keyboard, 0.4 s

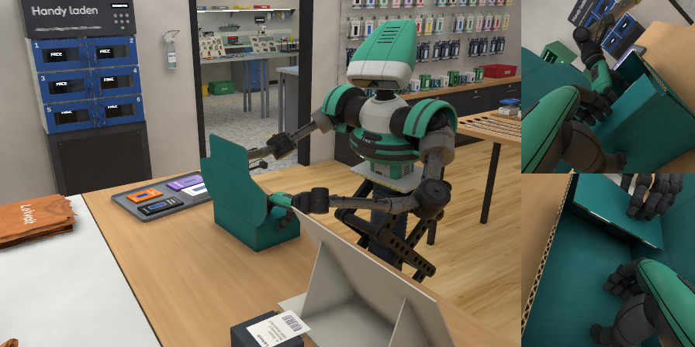R -61 689 1363, -1 100 -1, 25 -1 -97, 50, tips 15 14 124, 21 79 125, 4 80 125, -12 80 121, -27 82 109. L 29 622 1239, -44 86 25, 48 46 -74, 55, tips 15 -13 124, 21 -84 126, 4 -81 125, -12 -81 122, -27 -83 109. Base. Camera 706, -1 35 94, 100 2 0

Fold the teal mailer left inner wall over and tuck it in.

R> x16 thumb 1 0 0 L> a1 f16 k17 q2 l1 x13 thumb 0 -7 0 index -1 5 0 middle 0 3 0 ring 0 3 0 little 0 3 0
